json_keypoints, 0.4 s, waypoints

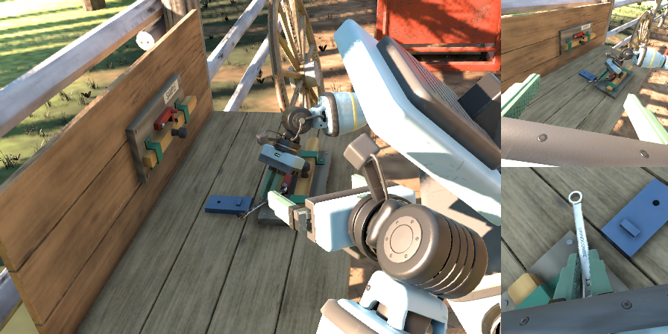R 541 -350 54, 32 52 -79, 85 -53 0, 13. L 346 144 438, 57 -77 -29, -82 -56 -12, 110. Base. Camera 284 649 812, 24 -80 -54, -97 -23 -9
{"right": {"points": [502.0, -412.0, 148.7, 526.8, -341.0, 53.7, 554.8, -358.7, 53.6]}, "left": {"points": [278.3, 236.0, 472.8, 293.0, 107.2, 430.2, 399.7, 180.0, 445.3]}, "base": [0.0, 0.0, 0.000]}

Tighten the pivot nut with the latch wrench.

{"right": {"points": [499.8, -419.6, 148.3, 530.0, -352.0, 53.4, 547.3, -362.8, 53.3]}, "base": [0.0, -0.2, 0.000]}
